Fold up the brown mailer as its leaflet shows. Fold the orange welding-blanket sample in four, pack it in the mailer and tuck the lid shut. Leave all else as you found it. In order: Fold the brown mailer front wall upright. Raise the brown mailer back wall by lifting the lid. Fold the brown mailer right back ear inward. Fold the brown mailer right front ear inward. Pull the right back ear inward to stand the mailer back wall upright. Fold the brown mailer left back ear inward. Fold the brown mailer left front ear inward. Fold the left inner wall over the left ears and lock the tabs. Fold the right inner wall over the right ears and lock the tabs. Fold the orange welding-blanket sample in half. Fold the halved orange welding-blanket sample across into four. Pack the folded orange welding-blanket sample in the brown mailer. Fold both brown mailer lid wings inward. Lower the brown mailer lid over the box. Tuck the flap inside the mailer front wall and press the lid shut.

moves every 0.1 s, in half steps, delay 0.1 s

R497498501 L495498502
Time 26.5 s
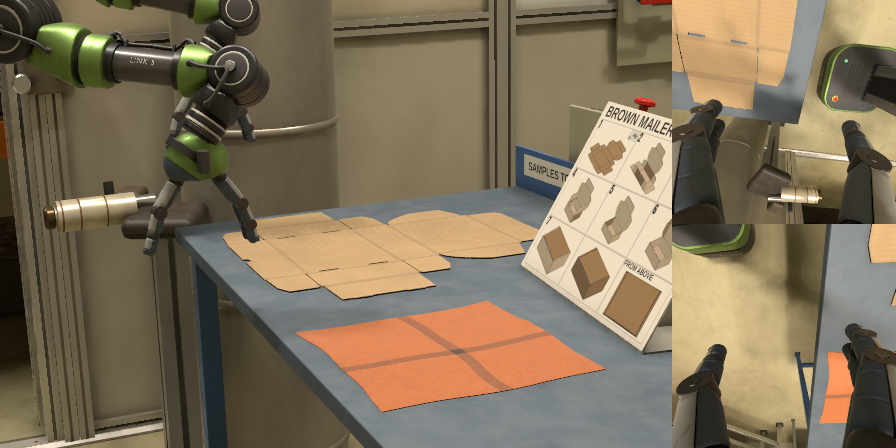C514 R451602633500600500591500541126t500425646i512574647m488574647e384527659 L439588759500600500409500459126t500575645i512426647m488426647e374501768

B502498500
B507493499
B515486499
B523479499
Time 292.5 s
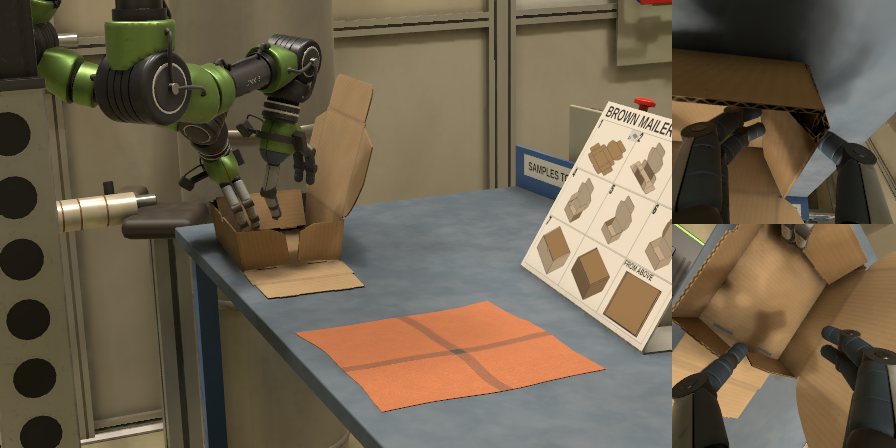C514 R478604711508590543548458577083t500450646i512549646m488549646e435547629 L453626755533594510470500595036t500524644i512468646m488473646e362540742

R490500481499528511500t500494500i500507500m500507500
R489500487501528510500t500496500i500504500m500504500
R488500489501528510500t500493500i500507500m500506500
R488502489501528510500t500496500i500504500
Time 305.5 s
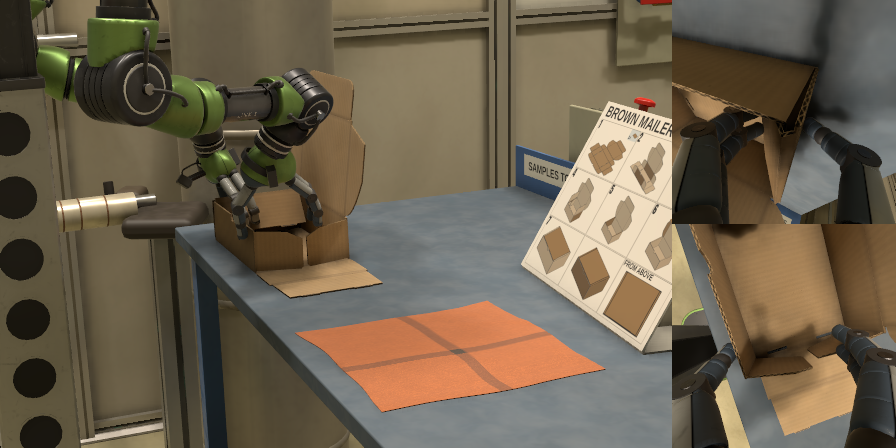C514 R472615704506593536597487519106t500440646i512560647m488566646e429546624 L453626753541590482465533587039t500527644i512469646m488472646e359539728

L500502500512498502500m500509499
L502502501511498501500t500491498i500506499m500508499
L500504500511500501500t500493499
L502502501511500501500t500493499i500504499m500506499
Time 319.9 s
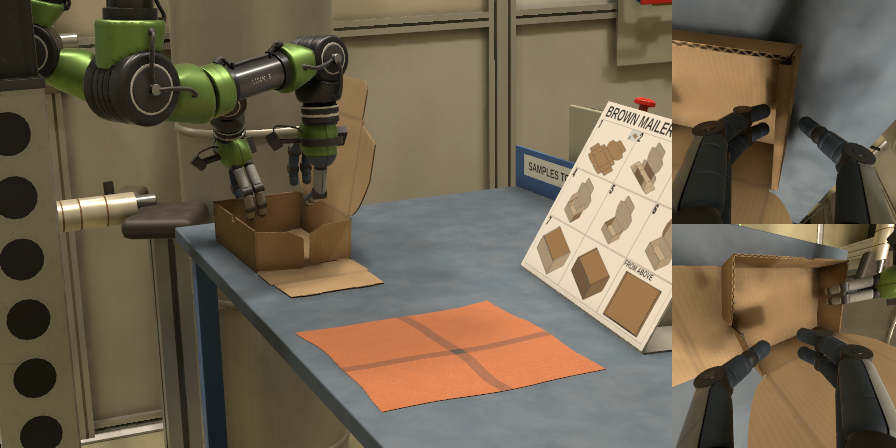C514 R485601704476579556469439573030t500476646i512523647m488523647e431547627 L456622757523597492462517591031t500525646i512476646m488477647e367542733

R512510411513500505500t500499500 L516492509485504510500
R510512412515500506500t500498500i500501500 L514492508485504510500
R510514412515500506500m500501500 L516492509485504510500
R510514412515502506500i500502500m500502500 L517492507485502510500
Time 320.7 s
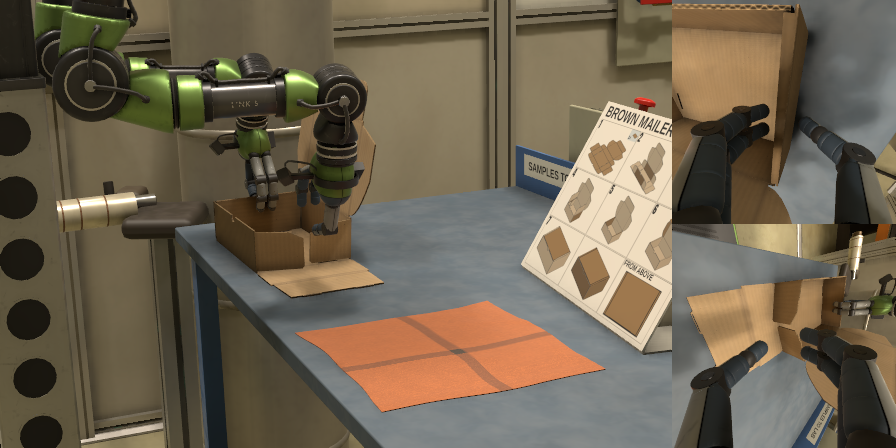C514 R490605673471566569475425561036t500473646i512526647m488526647e417545631 L461619759511596475462527589031t500525646i512476646m488477647e380546732

R509542439507500504500
R509556455
R507556470
R505546482
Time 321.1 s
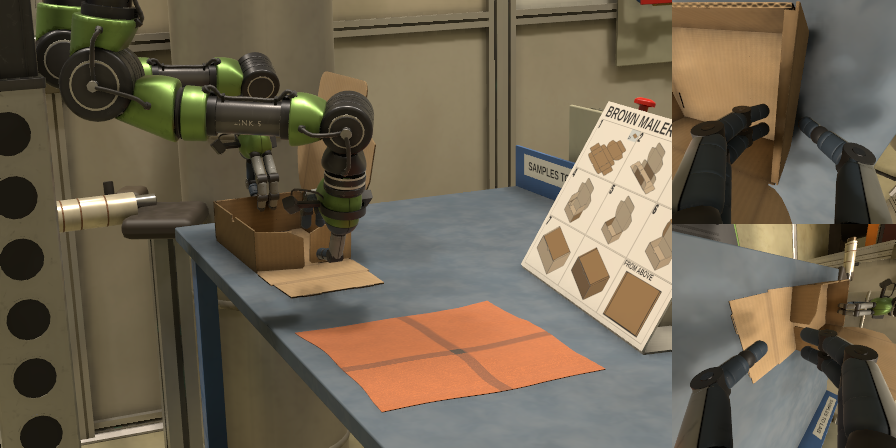C514 R491612663469562572476421557036t500473646i512526647m488526647e420545636 L462619759511596474462528588031t500525646i512476646m488477647e381546732

R503528490
hold
hold
hold
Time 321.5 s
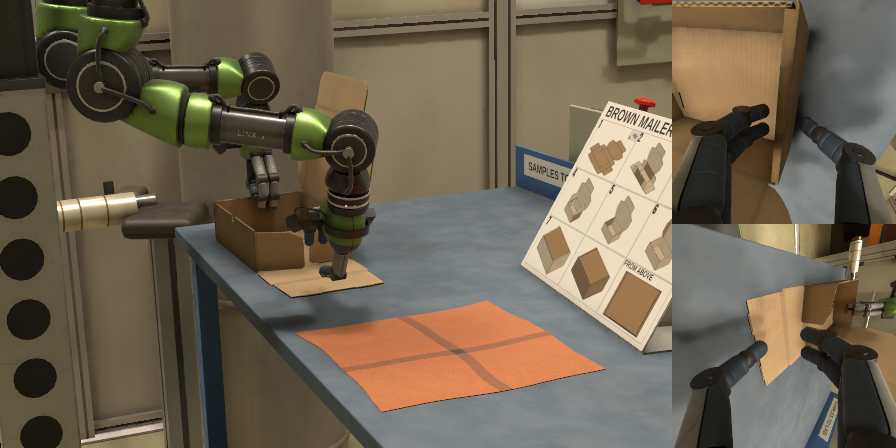C514 R492617661469562572476422557036t500473646i512526647m488526647e422546636 L462619759511596474462528588031t500525646i512476646m488477647e381546732

hold
hold
hold
R497500501
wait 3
L496498500t500497500i500503500m500503500
L496496500t500495499
Lt500497500
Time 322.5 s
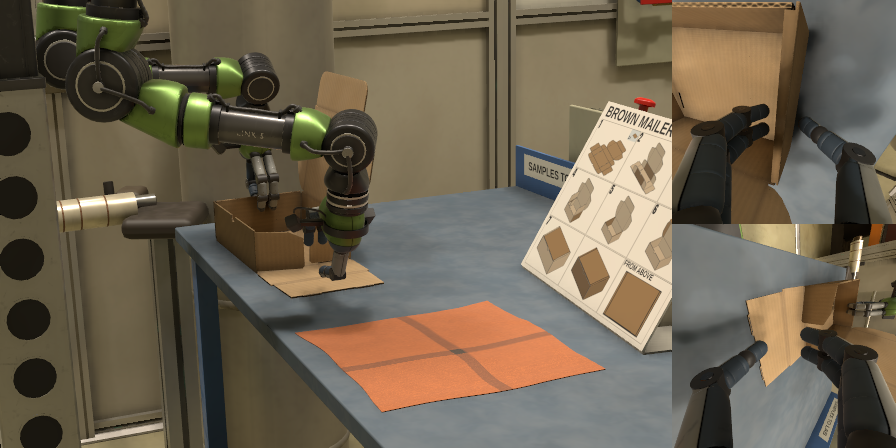C514 R492617661469562572476422557036t500473646i512526647m488526647e422546636 L462619759511596474462528588031t500525646i512476646m488477647e381546732

Lt500496500i500504500m500504500
Li500504500m500504500
Lt500497499i500502499m500503499
Lt500489496i500508498m500509497
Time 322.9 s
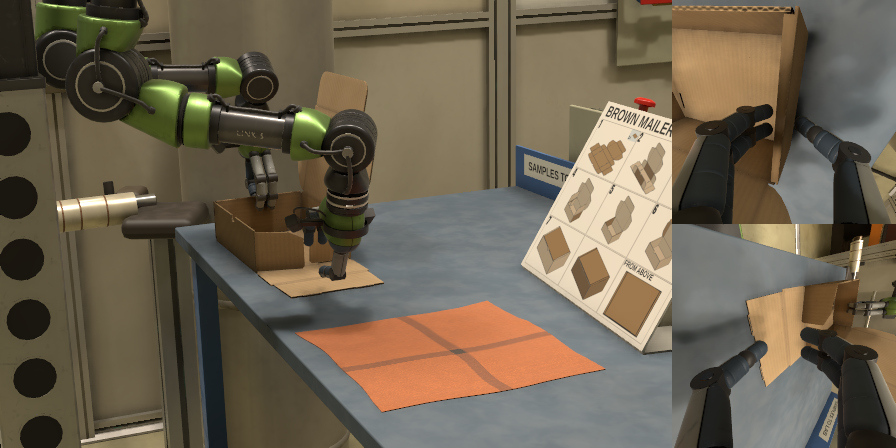C514 R492617661469562572476422557036t500473646i512526647m488526647e422546636 L461619759511596474462528588023t500520645i512480646m488480647e381546732

Lt500496500i500504500m500504500
hold
Lt500503501i500498501m500498501
Lt500492497i500506498m500506498
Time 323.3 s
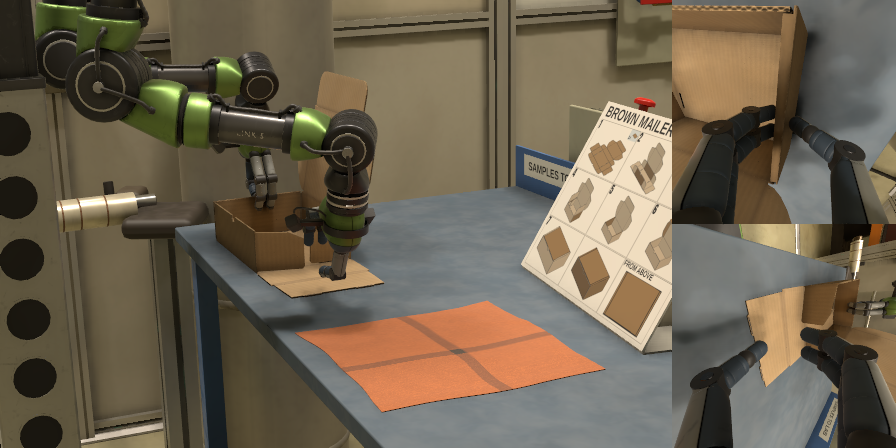C514 R492617661469562572476422557036t500473646i512526647m488526647e422546636 L461619759511596474462528588011t500514644i512485646m488486646e381546732

Lt500489495i500508497m500509497
Lt500498501i500503501m500503501
Lt500501501i500499501m500500501
Lt500493497i500505498m500506497
Lt500485492i500512495m500512494
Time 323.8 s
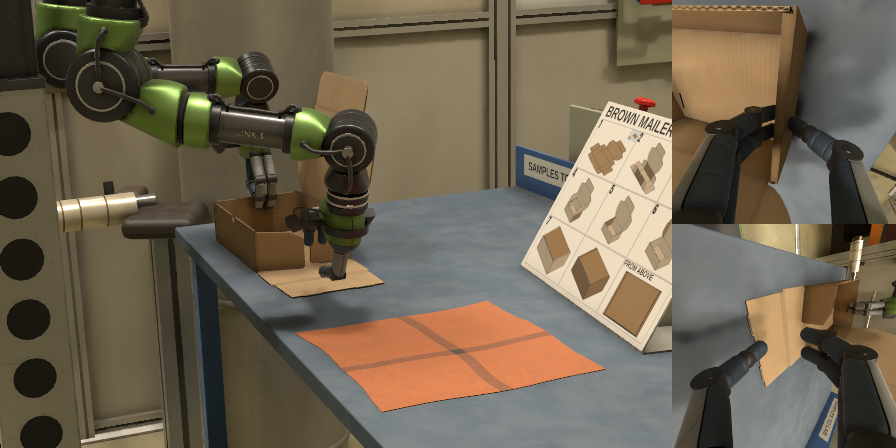C514 R492617661469562572476422557036t500473646i512526647m488526647e422546636 L461619759511596474462528588008t500513644i512487646m488487647e381546732

Lt500483491i500513494m500514493
Li500513495m500514494
Lt500485493
hold
L498498499500502500500
hold
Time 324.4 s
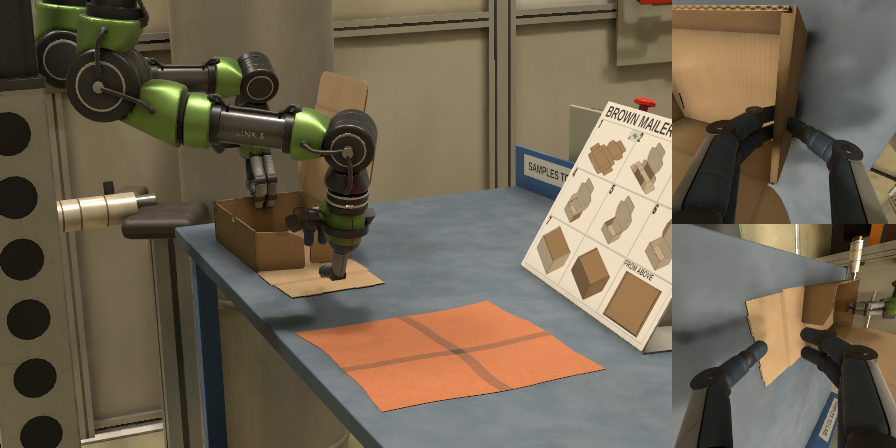C514 R492617661469562572476422557036t500473646i512526647m488526647e422546636 L461619759511596474462528588004t500510643i512489645m488489645e381546732

L498500499
L497504501
R498502499 L497506501
R498506499 L499504502498500499500
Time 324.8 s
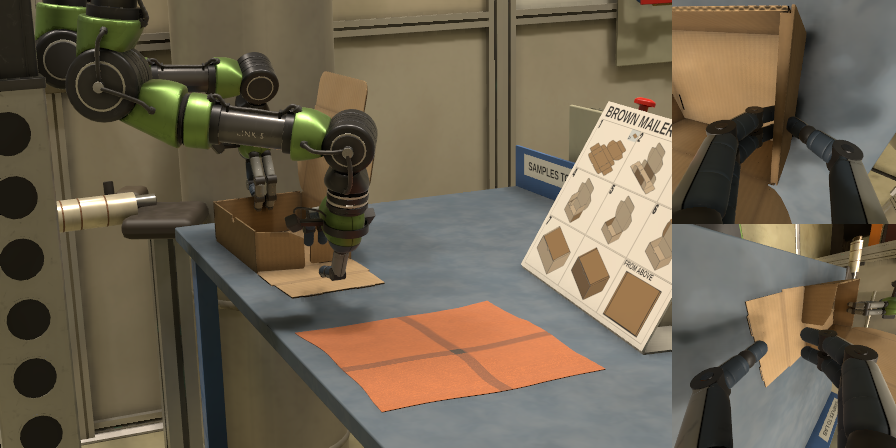C514 R492617661469562572476422557036t500473646i512526647m488526647e422546636 L461619759510596474463528589004t500510643i512489645m488489645e381546732

R500512500503500499500 L499504502496500498500
R499514502 L498504504
R499516502 L497504505495500497500
R499516502 L497504505493500496500
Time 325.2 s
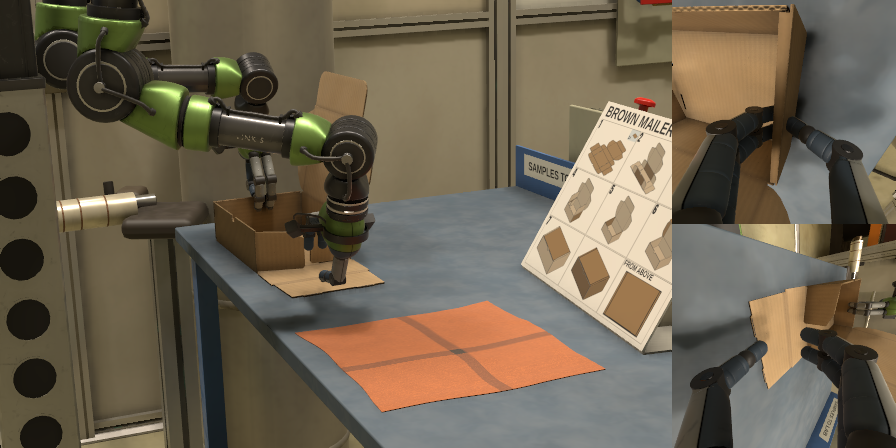C514 R492619661469561573476421557036t500473646i512526647m488526647e423546636 L461619759511596473463529588004t500510643i512488645m488489645e381546732

R500518500 L494504506490498497500
R500518500 L494504506492498498500
R500518500 L497504505492500498500
R499518502 L497504505495500497500
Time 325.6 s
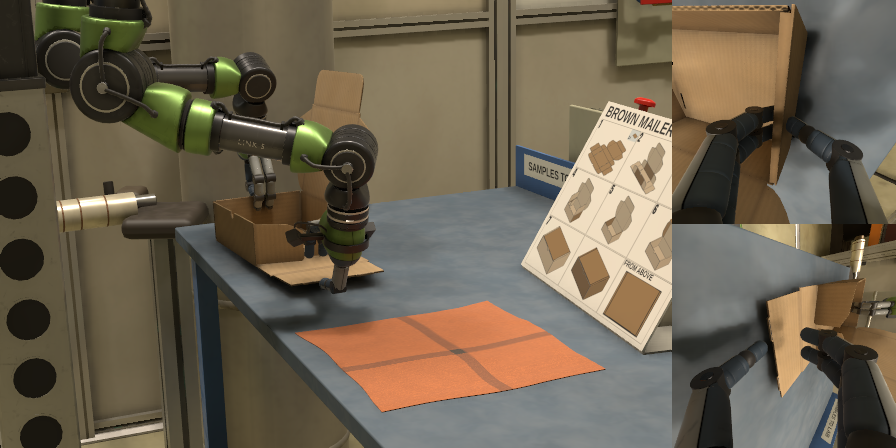C514 R492623661469561573476421556036t500473646i512526647m488526647e424546636 L461619760513594468463534586004t500510643i512488645m488489645e381546731

R497514501
R497510501 L496504503498500499500
L497504501498500499500
R500502500
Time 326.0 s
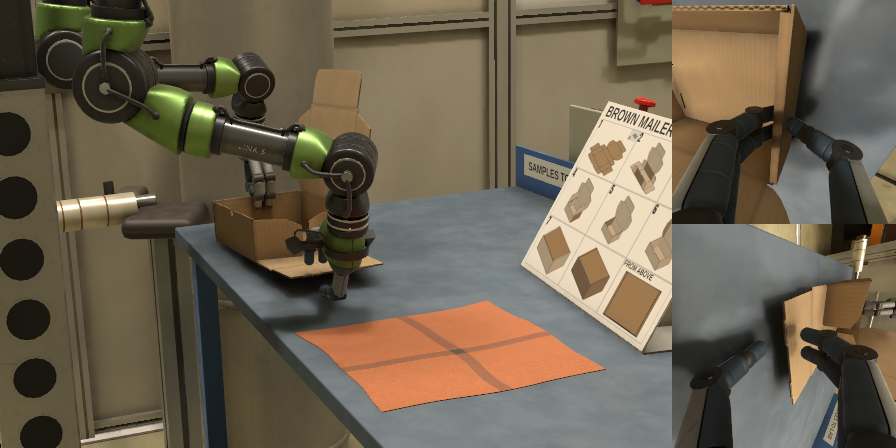C514 R492625661469561573476421556036t500473646i512526647m488526647e424546636 L461619760514593466464537586004t500510643i512488645m488489645e381546730

Lt500486494i500514494m500515494
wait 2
R496498507
R492498514
R489500524
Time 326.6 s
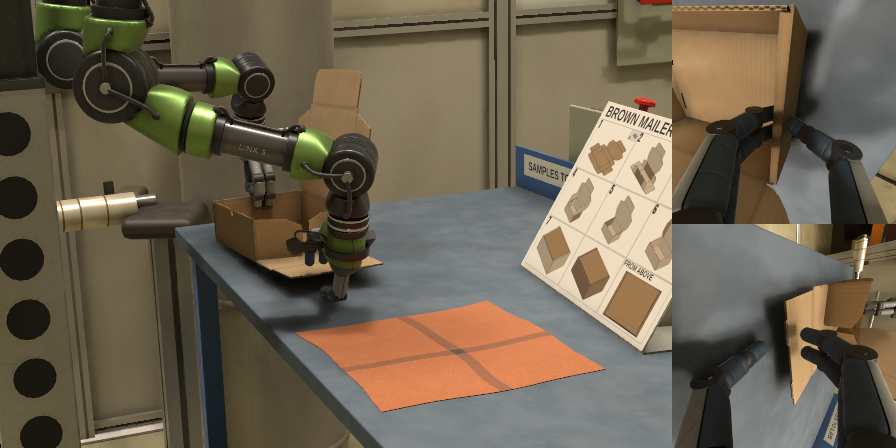C514 R492625662469561573476421557036t500473646i512526647m488526647e424546636 L461619760514593466464537586004t500510643i512488645m488488646e381546730

R485500531
R485498535
R484496533t500498500i500501500m500502500
R488490525
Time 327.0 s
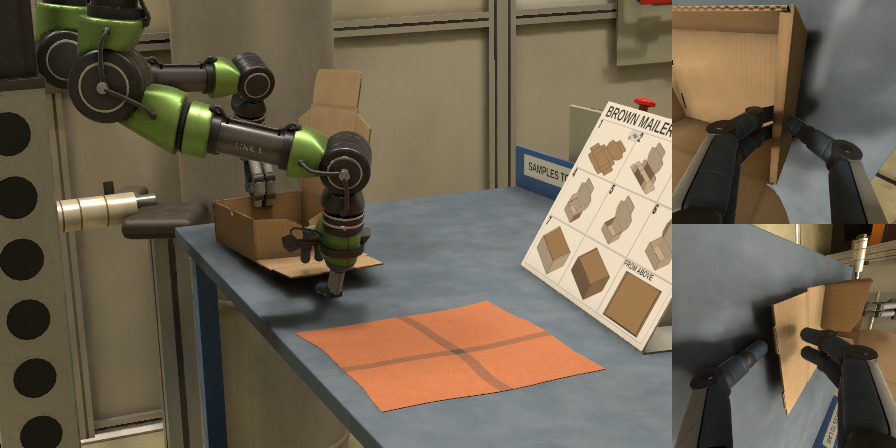C514 R490625666469561573476421557036t500473646i512526647m488526647e422546635 L461619760514593466464537586004t500510643i512488645m488488646e381546730

R491484516
R494472511 L498504499502500501500
R494462511 L498504499504500502500
R494452515 L499504497505500503500
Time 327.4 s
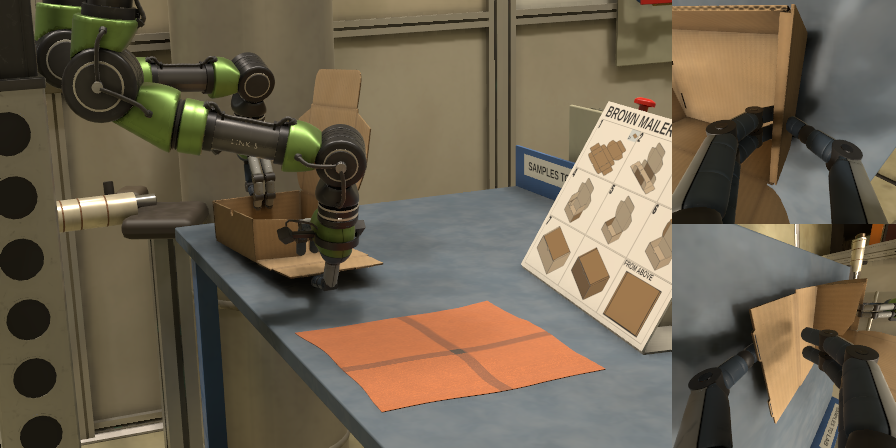C514 R488623670469562573476421557039t500471646i512527647m488528647e420545634 L461619760514593466464537586004t500510643i512488645m488488646e381546730

R491446520 L500504496505500503500
R488442525 L501504494507500504500
R485442531 L501504494507500504500
R484444537 L499504493507500504500
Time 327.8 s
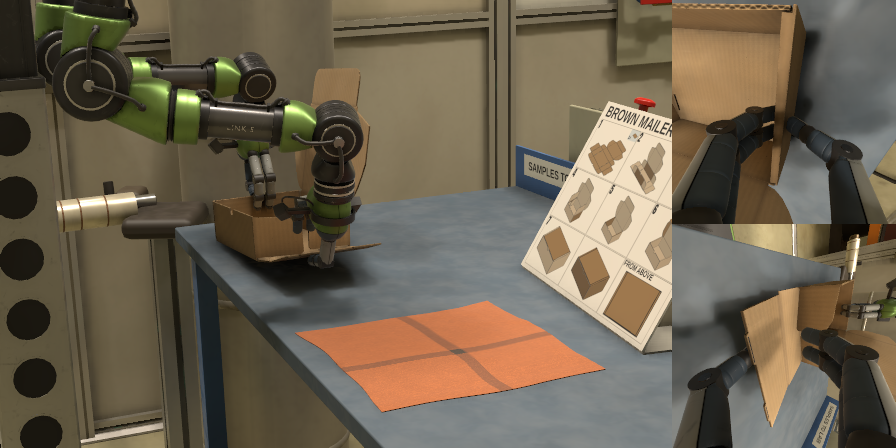C514 R487614673470562572476421557040t500470646i512527647m488528647e417545632 L461619760513594469463533587004t500510643i512489645m488489645e381546731

R482450540t500501499 L500504491508500502500
R481454542t500502499
R480458544 L500504496504500502500
R478464547
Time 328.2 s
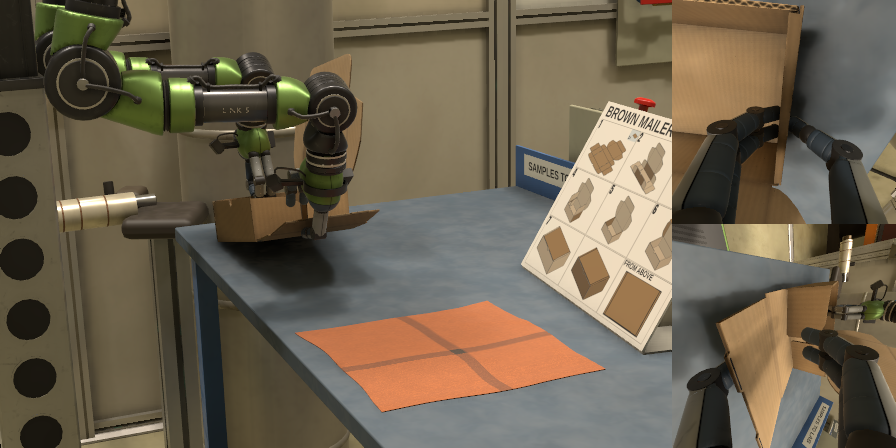C514 R484605680470562572476421557040t500470645i512527647m488528647e414544629 L461619759511596474463528588004t500511644i512490644m488490645e381546732

R477470549 L499504497502500501500t500484492i500510496m500512495
R477474551
R477480551
R478484552
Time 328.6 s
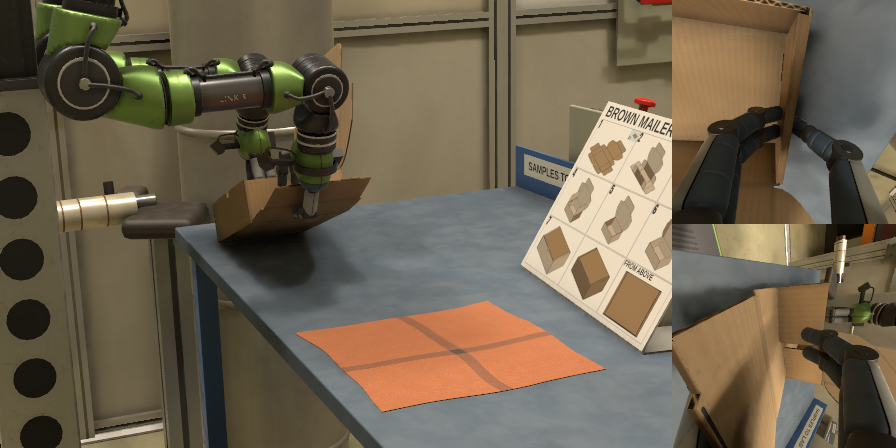C514 R481599688469562572476421557039t500472645i512527647m488528647e414543624 L461620759511596475463528589004t500512644i512491644m488491645e381546732

R477490549t500500501 Lt500482491i500508497m500510496
R478494547
R477500549
R478504552t500506499 Li500504499m500506498
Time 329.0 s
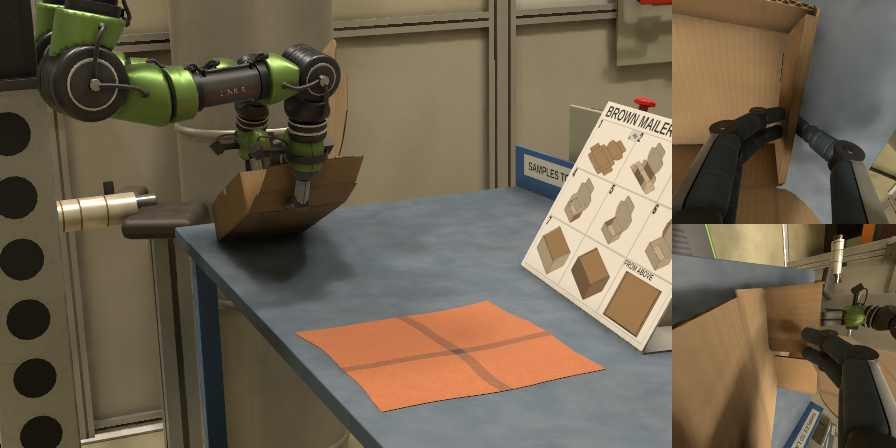C514 R477597696470562572476422558044t500466646i512527647m488527647e416543621 L461620760511596475463527589004t500515645i512494643m488493644e381546732

R479508550t500506498i500497499m500497499
R485506540t500509498i500494498m500495499 L501502494
R490506531 Lt500479490m500507497
Ri500498499m500498499 Li500505498
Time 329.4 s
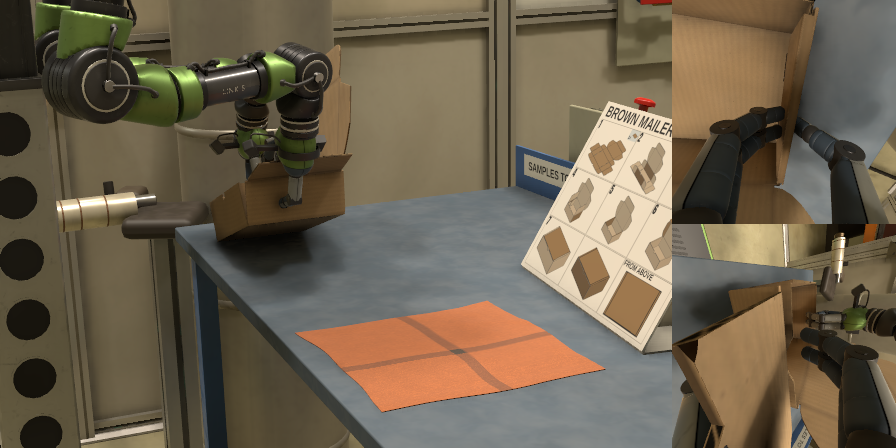C514 R474597702470563571476423558045t500464645i512526647m488526646e420544619 L461619760511596475463527589004t500514645i512493644m488493644e381546732

R496502511i500499500m500499500
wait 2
R498502508
R499502506 L501504494
R500502504t500508499i500502500m500502500
R502502501t500504500i500507501m500507501
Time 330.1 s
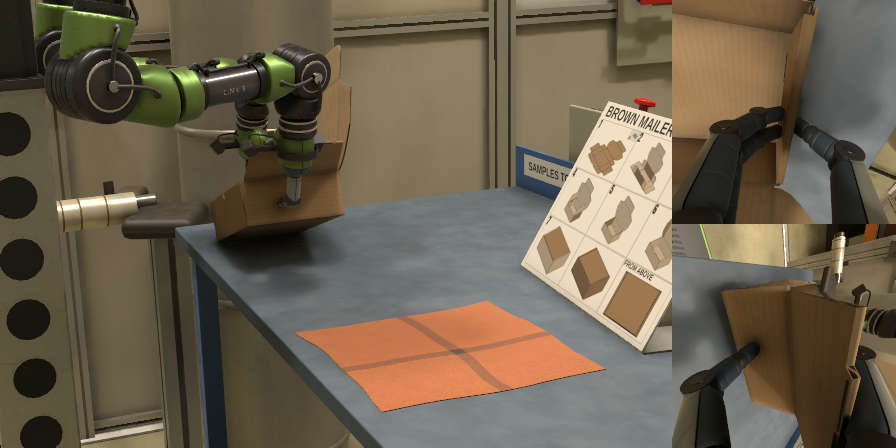C514 R474598704470563571476423559041t500464645i512522646m488523646e420544619 L461619760510596475463527589004t500514644i512493644m488492644e381546732

R504502497t500502500i500510501m500510501 L500506496
R504502493i500510501
R506502489i500508500m500505500 L500506496
R506502485t500505500
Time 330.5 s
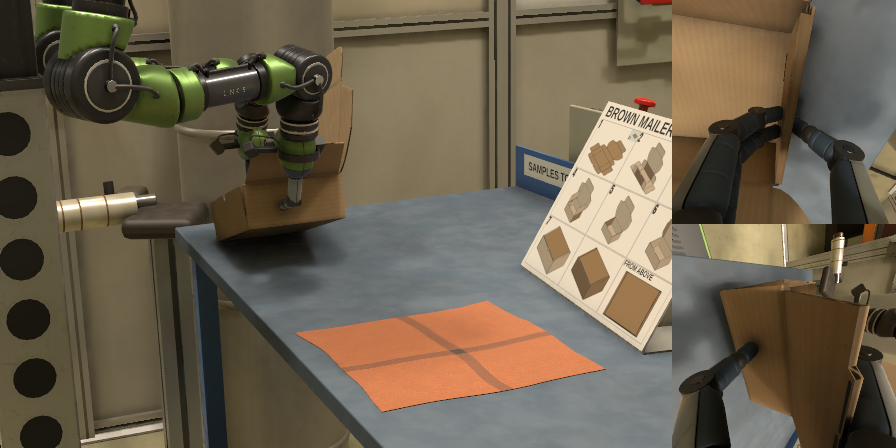C514 R474598703470563572476422558051t500462645i512531647m488531647e420544619 L461620760511596475463527589004t500512644i512492644m488491644e381546732

R507500483t500502500i500501500m500499500 L500506496
R508500482t500505499i500494499m500495499 L500506496
R510502478t500505499i500493499m500494499 L501506494
R511502476 L501506494
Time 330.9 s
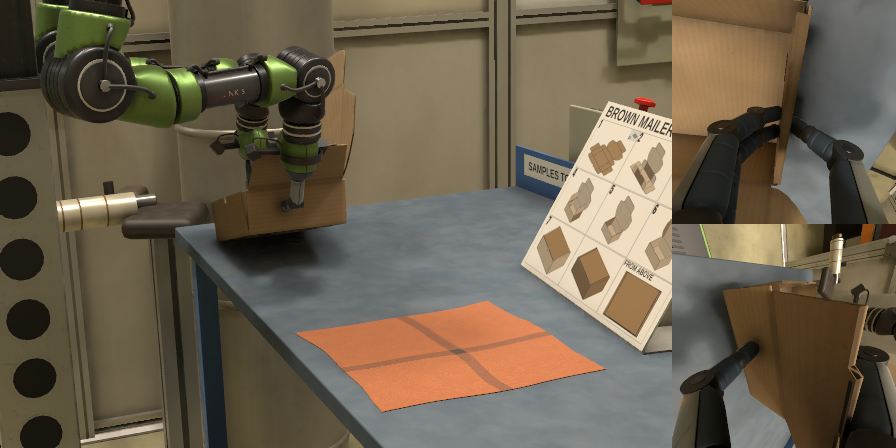C514 R475598701470562572476421557053t500463645i512535646m488532647e418544620 L461620759511596475463527589004t500512644i512491644m488490645e381546732

R509502475t500505500i500496500m500496500 L501506494
R508502477t500500501i500504501m500505501 L499506493
R508502477t500499501 L500506491
R511502476t500498501 Li500509497m500511496
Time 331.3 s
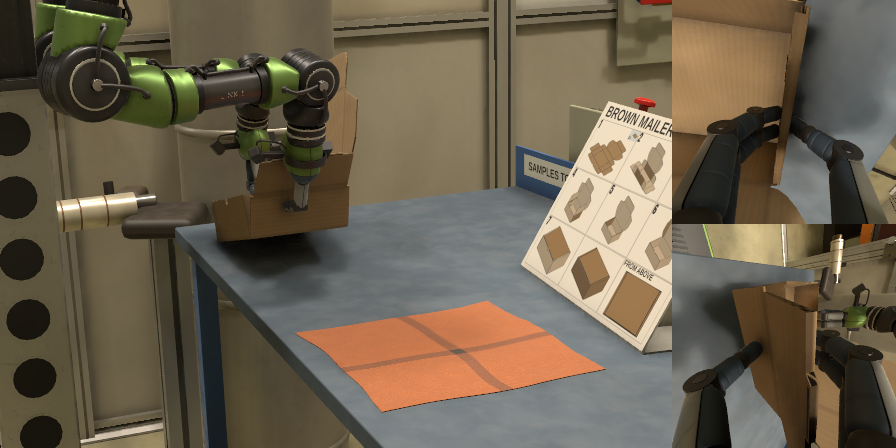C514 R477598696469561573476421557043t500467645i512528646m488527646e416543621 L461619759511596475463527589004t500511643i512490644m488490645e381546732

R511502476m500503500 L501506494
R510502478 L501506494
R509500480 L501506494
R509500480 L501506494
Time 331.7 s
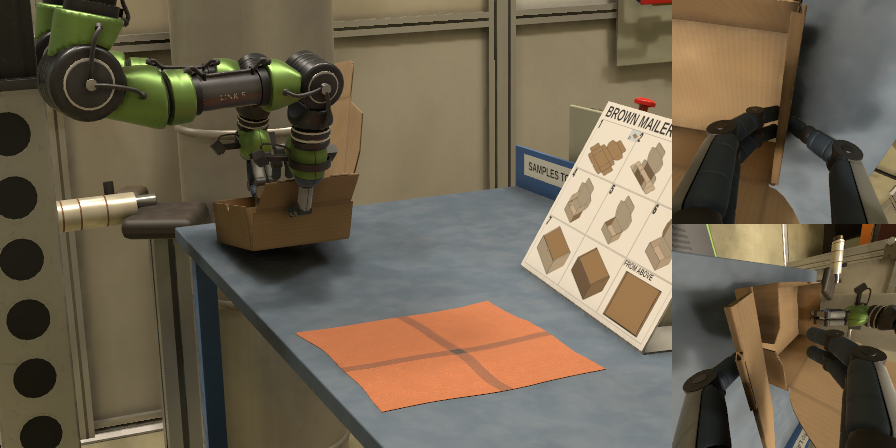C514 R479599692469561573476421556051t500465646i512533647m488533647e415543623 L462619758511596475463527589004t500510643i512490645m488489645e381546732

R509500480t500501499 L501508494
R506502481 L501508494
R507502483 L501508494
R506500485t500502500 L501506494t500484492m500513495
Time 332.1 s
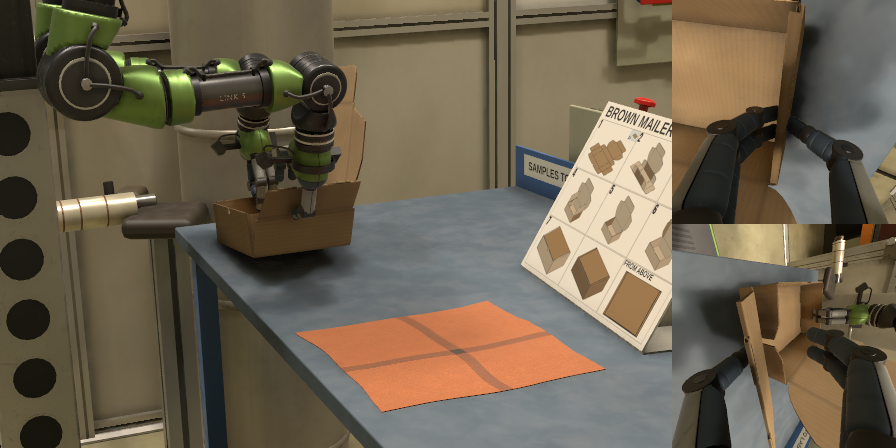C514 R480599689469561573476421556051t500465646i512533647m488533647e414543624 L462619757511596475463527589004t500510643i512489645m488489645e381546733

R507500488t500502500 L501508494
R505500491 L501508494
R504500493
R501500494
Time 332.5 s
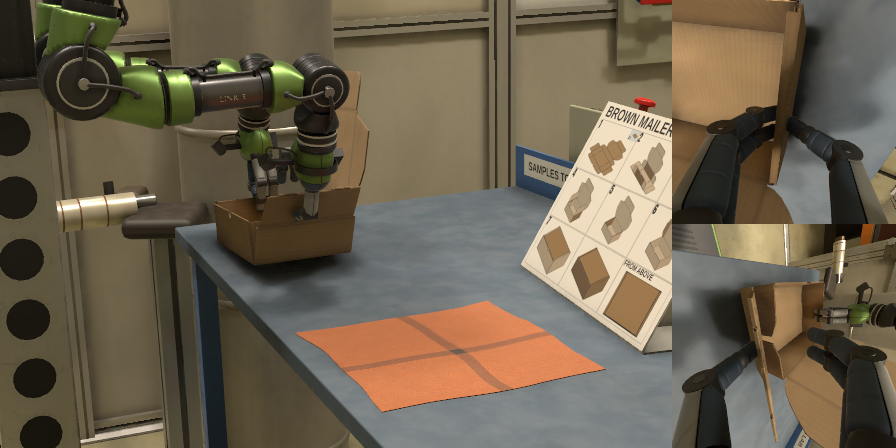C514 R481599687469561573476421556051t500465646i512533647m488533647e414543625 L462619757511596475463527589003t500510642i512489645m488489645e381546733

Rt500502500
hold
hold
L498504499t500486494i500511496
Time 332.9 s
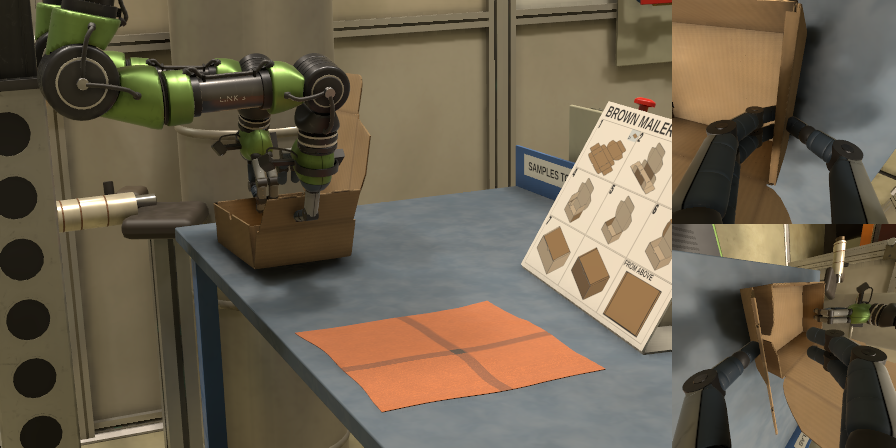C514 R481599686469561573476421556050t500466646i512533647m488533647e414543626 L462619756511596475463527589003t500510642i512489645m488489645e381546733

Rt500501499 L498502499t500490495i500508497m500510496
L498500499t500496499i500503499m500503499
Lt500501500i500499500m500499500
L498500499t500502500i500498500m500498500
Lt500503500i500497500m500497500
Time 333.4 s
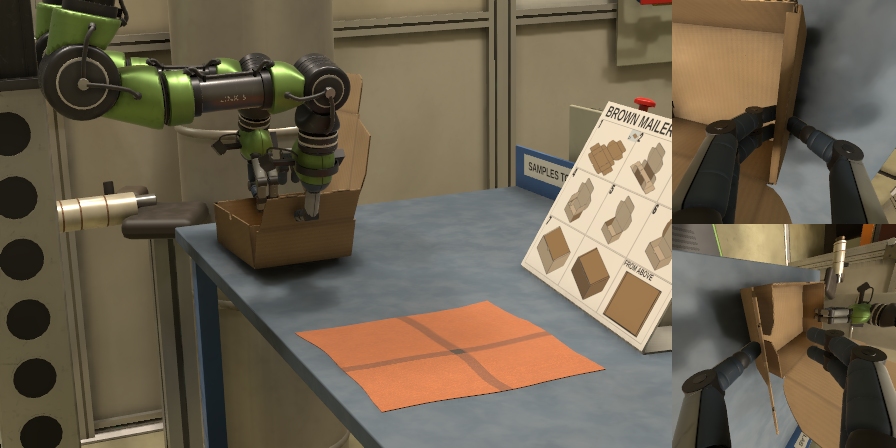C514 R482599686469561573476421557049t500466645i512533647m488533647e414543626 L462619756511596475463527589005t500511643i512489645m488488646e381546733

Li500497500
Rt500500501 Lt500502500m500498500
hold
Lt500504500i500496500m500495500
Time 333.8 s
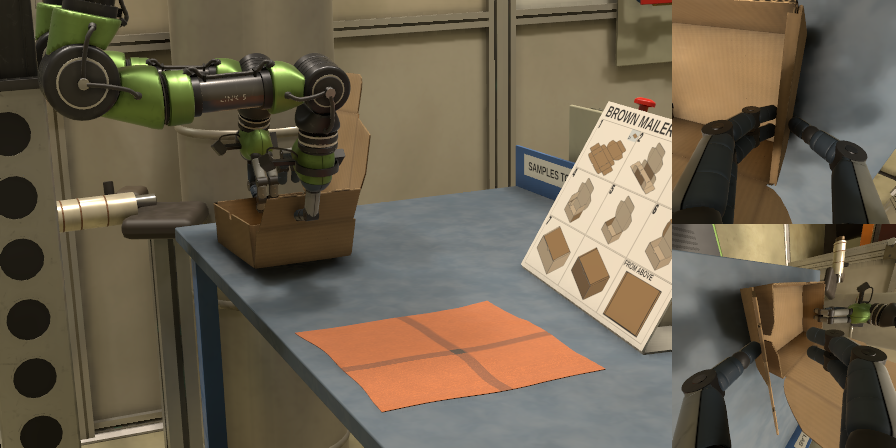C514 R482599686469561573476421557049t500466645i512533647m488533647e414543626 L462619756511596475463527589011t500514643i512485645m488485646e381546733

L500498500t500507502i500494501m500494501
L500496500t500507502i500494501m500494501
L500492500t500507502i500494501m500495501
L498488499t500505501
